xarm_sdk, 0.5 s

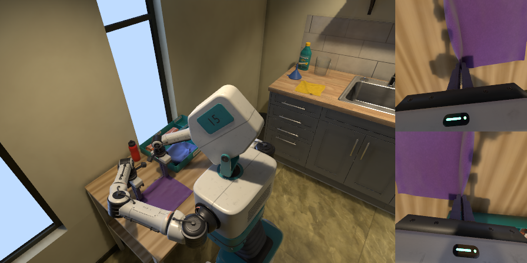R 577 -40 33, -2 0 -100, 100 1 -2, 4. L 569 170 33, -3 0 -100, -100 -1 3, 6. Base. Camera -289 524 1132, 55 -56 -62, -75 -66 -7
right.set_servo_cartesian([576.6, -40.2, 33.5, -179.0, 0.1, 90.3])
right.set_gripper_position(28)
left.set_servo_cartesian([568.6, 170.3, 33.4, 178.5, -0.1, -89.6])
left.set_gripper_position(38)
base.move(0.0, 0.0, 0.0)

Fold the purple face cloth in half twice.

right.set_servo_cartesian([555.7, -41.1, 68.3, -182.0, -0.1, 90.3])
right.set_gripper_position(0)
left.set_servo_cartesian([547.7, 169.2, 67.8, 181.9, -0.1, -90.0])
left.set_gripper_position(46)
base.move(0.1, 0.0, 0.0)
